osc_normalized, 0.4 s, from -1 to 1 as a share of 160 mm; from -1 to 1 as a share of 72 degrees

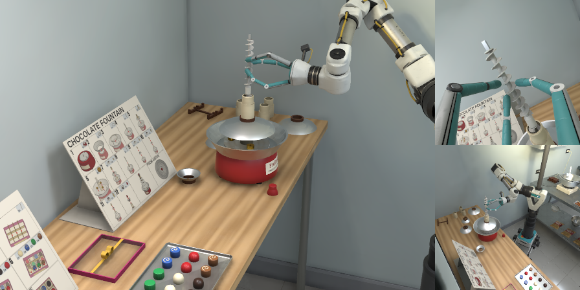R 645 -276 388, 90 -43 3, -20 -47 -86, 30, tips 0 -21 198, 21 12 199, -17 8 198. Base. Camera 824 1848 1078, -3 -91 -42, -100 4 0

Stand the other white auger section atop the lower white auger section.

[0.000, 0.000, 0.000, 0.000, 0.000, 0.000, 0.64, 0.000, -0.034, 0.005, 0.077, 0.051, 0.024, -0.049, 0.001, 0.012, 0.000, 0.000, 0.000]
